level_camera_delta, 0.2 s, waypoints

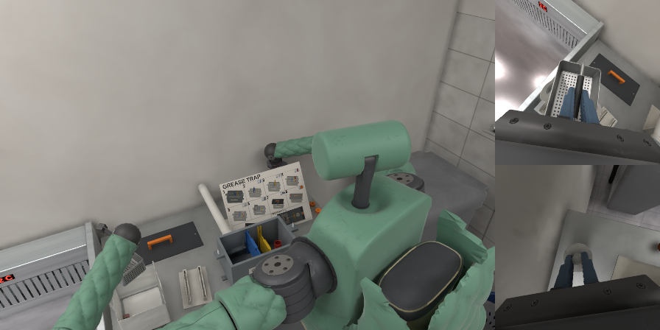R 115 1211 1654, 23 94 26, 77 -1 -64, 17. L -511 958 896, -45 78 43, 64 -5 77, 12. Base. Camera 1304, -3 56 83, 100 6 0

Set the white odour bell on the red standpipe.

R497456495499500500483 L500499500500500500488 B500500500
